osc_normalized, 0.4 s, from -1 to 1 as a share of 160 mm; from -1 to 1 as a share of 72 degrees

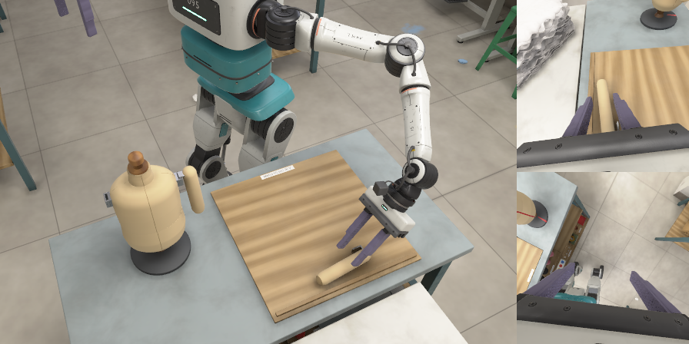R 411 -157 429, 0 0 -100, 0 -100 0, 128. L 267 682 87, 60 -16 -79, -26 -97 0, 47. Base. Camera 865 951 1078, -47 -46 -75, -70 71 0

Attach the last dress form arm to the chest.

[0.000, 0.000, 0.000, 0.000, 0.000, 0.000, -1.00, 0.020, -0.008, -0.084, 0.000, 0.000, 0.007, 0.26, 0.000, 0.000, 0.000]
